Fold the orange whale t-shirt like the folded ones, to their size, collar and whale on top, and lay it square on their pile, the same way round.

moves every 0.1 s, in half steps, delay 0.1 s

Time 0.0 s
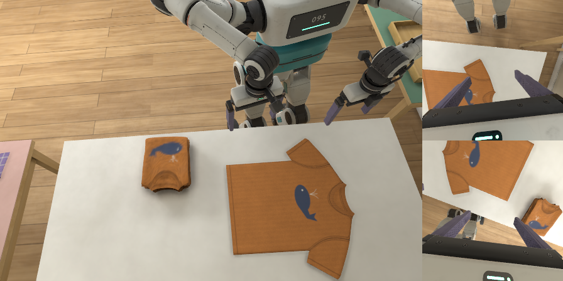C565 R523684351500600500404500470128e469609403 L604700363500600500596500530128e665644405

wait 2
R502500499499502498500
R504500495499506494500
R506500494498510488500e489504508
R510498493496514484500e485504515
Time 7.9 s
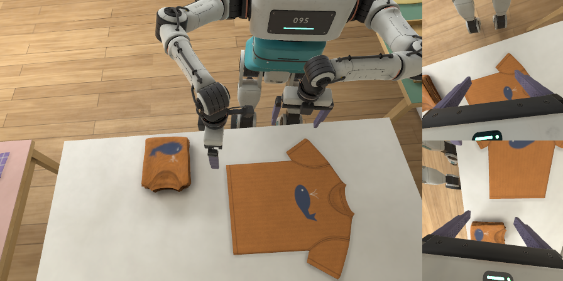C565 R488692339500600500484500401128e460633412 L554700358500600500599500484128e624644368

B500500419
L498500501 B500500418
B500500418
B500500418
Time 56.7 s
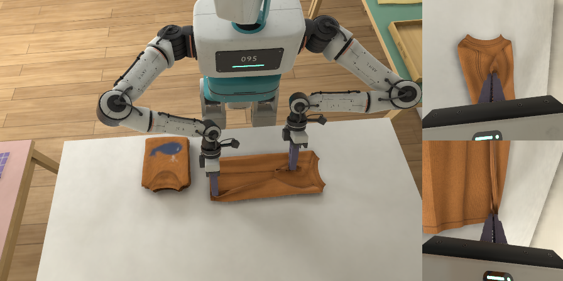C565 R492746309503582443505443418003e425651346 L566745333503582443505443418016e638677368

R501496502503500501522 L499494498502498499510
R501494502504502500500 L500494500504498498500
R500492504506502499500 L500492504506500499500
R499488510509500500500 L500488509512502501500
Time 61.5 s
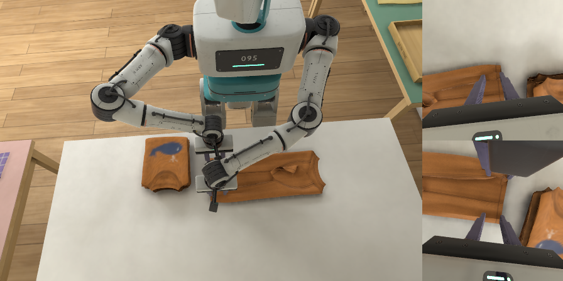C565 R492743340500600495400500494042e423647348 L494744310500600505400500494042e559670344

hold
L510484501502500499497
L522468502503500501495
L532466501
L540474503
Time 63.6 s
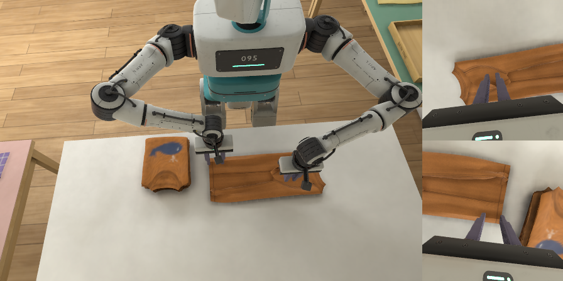C565 R492743340500600495400500494042e423646348 L563741321500600500400500494018e629667357

L509524504
L506524503
L505518504
L504512507
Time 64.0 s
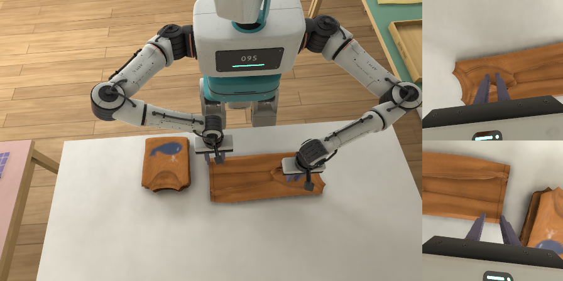C565 R492743340500600495400500494042e423646348 L565746322500600501400500494018e630669358

L502506512
L501502518
L500500525
L499500532
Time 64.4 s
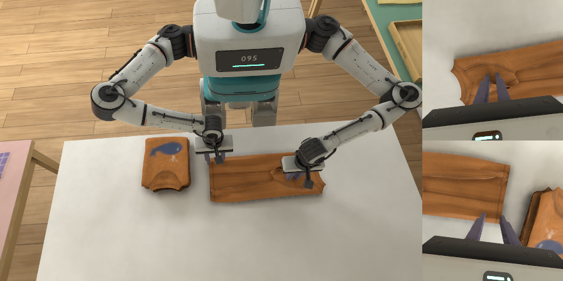C565 R492743340500600495400500494042e423646348 L565746325500600501400500494018e631669359

L498500535e511492508
L498500535
L498498535
L501498536
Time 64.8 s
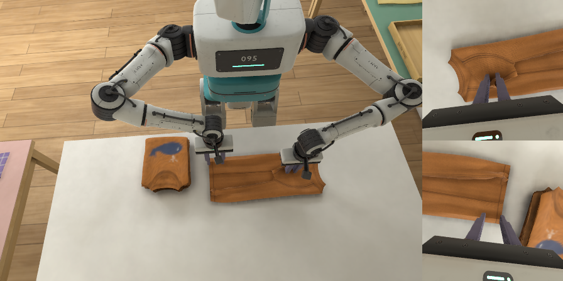C565 R492743340500600495400500494042e423646348 L564746333500600500400500494018e634668361

L500496534
L500494534
L499494532
L500492530
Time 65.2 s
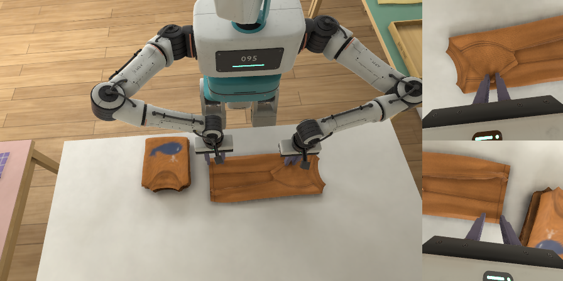C565 R492743340500600495400500494042e423646348 L565745341500600500400500494018e636668363

L499488528
L498484526
L497480520
L494476514
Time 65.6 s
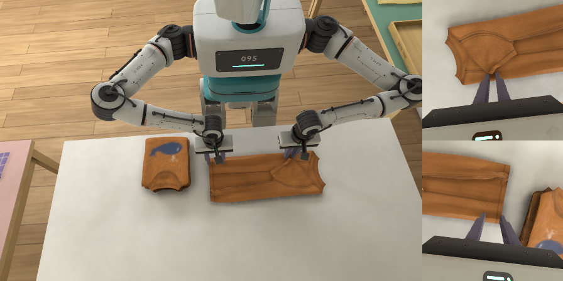C565 R492743340500600495400500494042e423646348 L564742347500600500400500494018e637667364

L490474507
L482472501
L474468494
L471466488
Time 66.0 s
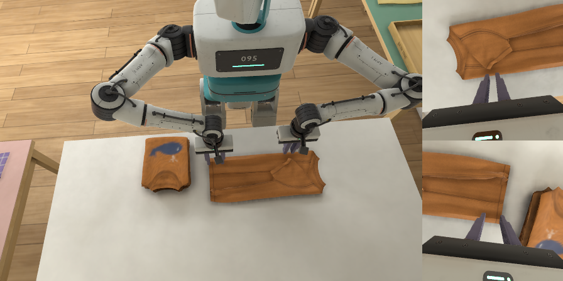C565 R492743340500600495400500494042e423646348 L560735347500600500400500494018e634665361

L480478493
hold
hold
hold
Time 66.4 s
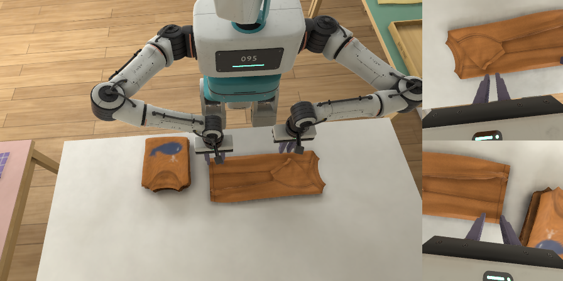C565 R492743340500600495400500494042e423646348 L558733346500600501400500494018e632663359

L483498473498500501503
R500500500499498498497 L464496446498500501506
L455494438500500500500
R498500501500500500500 L454496443500500500508e447492465
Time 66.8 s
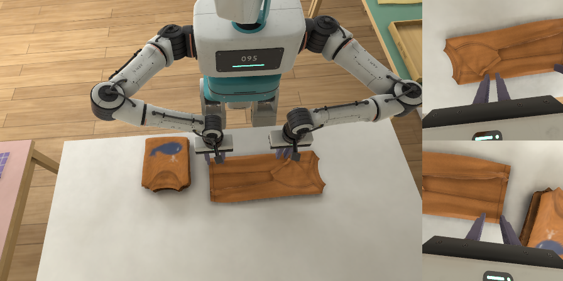C565 R492743340501600495400500493039e423646349 L550732335500600501400500494026e625663354

L452498449500500500500
L451498451
L449498455501500502500
L444500460501500502505
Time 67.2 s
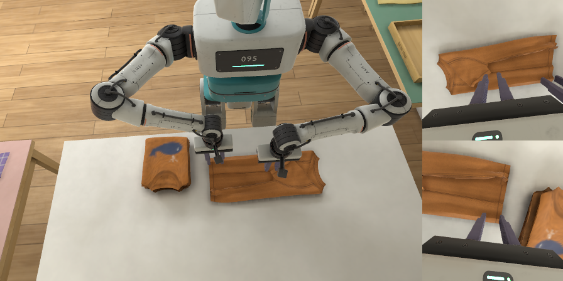C565 R492743340500600495400500494039e423646349 L541731326500600502400500494026e612663347

R500500500500500500497 L439502462
L434502465500500500500
L426502467
L419504468501500502504e416496484
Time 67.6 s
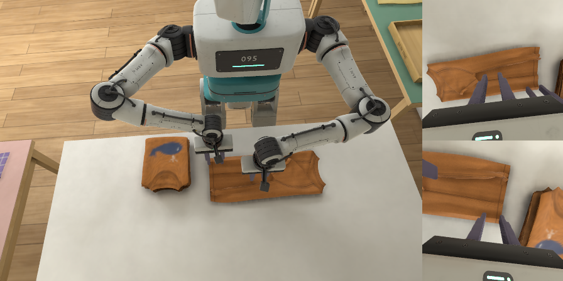C565 R492743340500600495400500494036e423646349 L524732317500600504400500494035e596664342

L418506469
L419506471500500500500
R500500500 L423508475
L430510479499500503500
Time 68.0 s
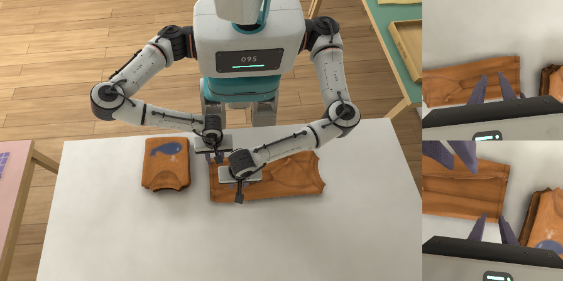C565 R492743340500600495400500494036e423647349 L506734311500600505400501494035e576664340

R498502501 L441510484499500503500
L454510486
L466514491
R499502498 L474520494
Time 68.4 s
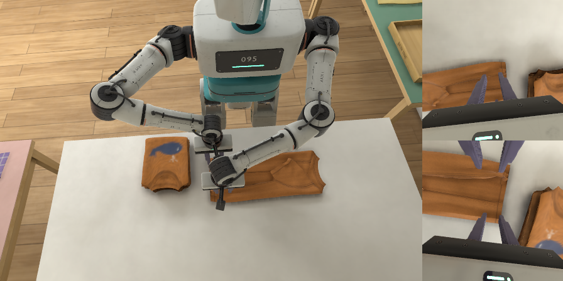C565 R492744340500600495400500494036e422647349 L497736309500600505400500494035e563666342

L479524495
R500504500 L483526498
R500506500 L487528498
R500506500 L492526498
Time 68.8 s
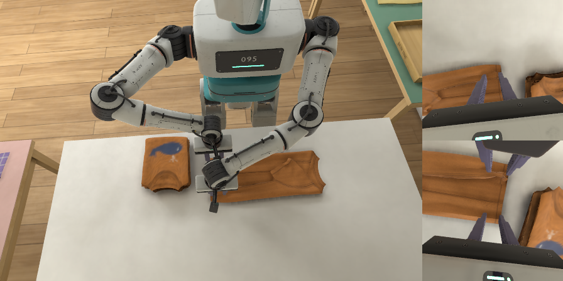C565 R492744340500600495400500494036e422647349 L494742308499600505400500494035e558669344

R500506500 L496522500
R500508500 L498520501
R500510500 L500518500
R500510500 L501514497
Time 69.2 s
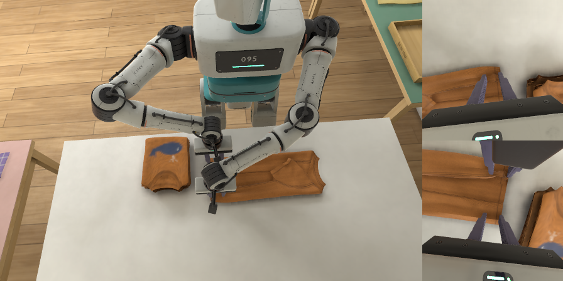C565 R492747340500600495400500494036e423648348 L493746308499600505400500494035e557672345

R498506501 L501508497
hold
hold
hold
R500502500 L499502503
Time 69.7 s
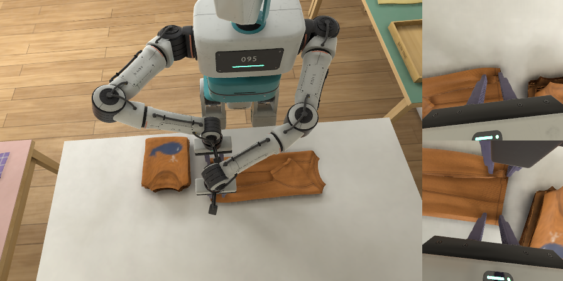C565 R491747340500600495400500494036e423649348 L493747308499600505400500494035e557672345

L499504503
R502504499 L499506503
L501506502
R500502500 L501506502
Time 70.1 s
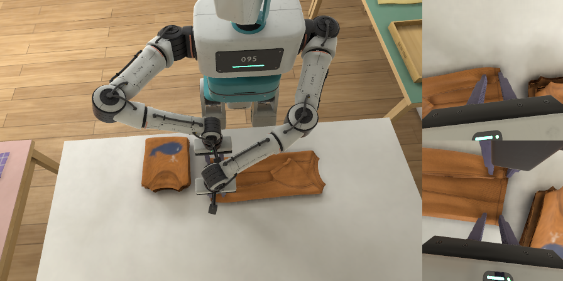C565 R492748340500600495400500494036e423649348 L493748309499600505400500494035e557673345

R499502498 L500506500
R500504500
R500504500 L500502500
L500504500
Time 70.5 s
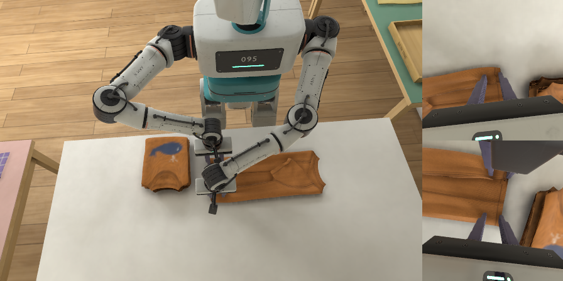C565 R492748340500600495400500494036e423650348 L493749309499600505400500494035e557673345

R500502500
R500504500 L500504500
R500506500
R499506498 L500504500
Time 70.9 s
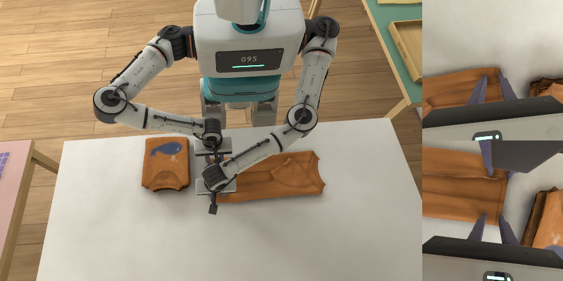C565 R491749340500600495400500494036e423650348 L493750309499600505400500494035e557674345

R499506498
R500506500500500500490 L500504500500500500492
R500506500500500500490
R499506498500500500490 L500504500
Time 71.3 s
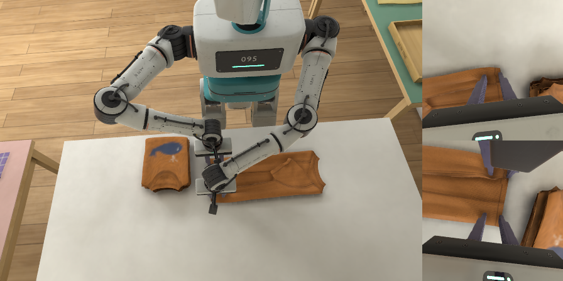C565 R491750340500600495400500494036e423651348 L493750309499600505400500494035e557674345

L500506500
hold
hold
R500506500500500500493 L498504501500500500493
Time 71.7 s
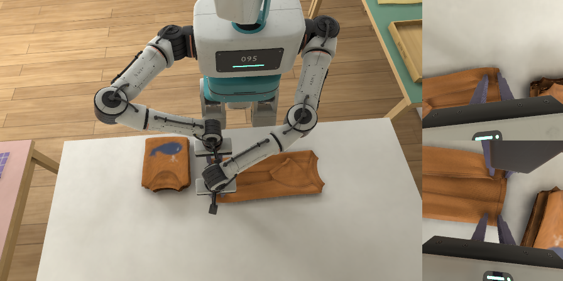C565 R491750340500600495400500494027e423651348 L493750309499600505400500494027e557674345

hold
hold
L500506500
R500506500500500500492 L500506500500500500492
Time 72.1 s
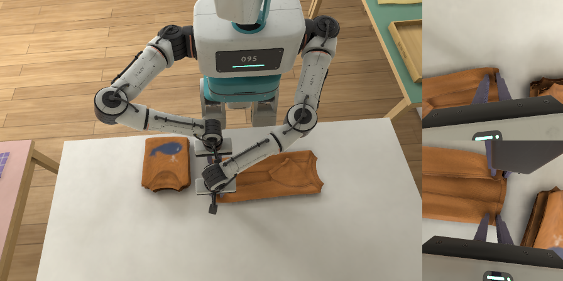C565 R491750340500600495400500494021e423651348 L493750309499600504400500494021e557674345

hold
hold
hold
R500506500502500499494 L498506501502500499494
hold
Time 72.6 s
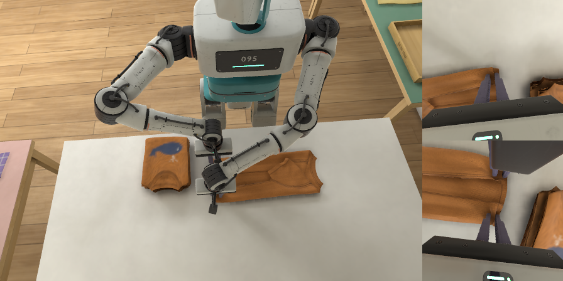C565 R492750340500600495400500494007e423651348 L493750309500600505400500494007e557674345

L498504501501500502500
L498506501
hold
hold
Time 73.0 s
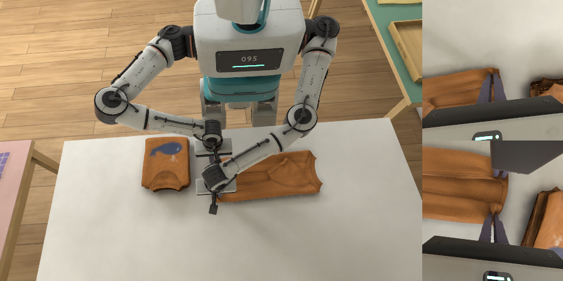C565 R492750340500600495400500494007e423651348 L493750309499600505400500494007e557674345

hold
hold
L498508501
hold
hold
hold
hold
hold
hold
hold
hold
hold
hold
hold
R500508500
hold
R500506500
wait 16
R500508500
hold
R500506500
hold
hold
hold
hold
hold
hold
hold
hold
R500508500
hold
R500506500
hold
hold
hold
hold
hold
Re496518500
Re486540503
Re477558508
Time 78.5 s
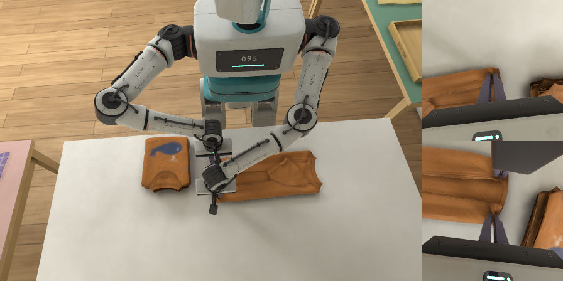C565 R492750340500600495400500494007e422654348 L493750309499600505400500494007e557674345

Re481562510 Le500502500
Re483562511
Re486560512
Re487560514
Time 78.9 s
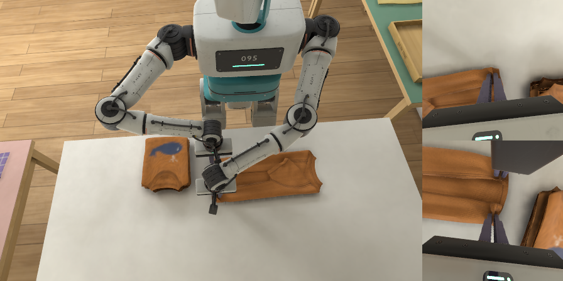C565 R492750340500600495400500494007e418667350 L493750309499600505400500494007e557673345

Re490558515
R503498501499500498500 L504500500
R510490501 L509490500502502499500
R513482500 L513482500
